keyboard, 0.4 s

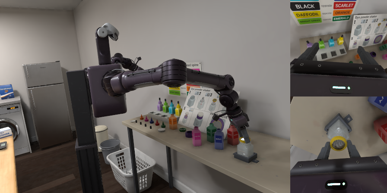R 431 407 879, 33 94 -2, 7 0 100, 46. L 20 145 1564, 79 61 12, 22 -9 -97, 110. Base. Camera 509, -2 18 98, 100 9 0

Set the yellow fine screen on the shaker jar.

R> d3 f4 w1 i1 j8 x10
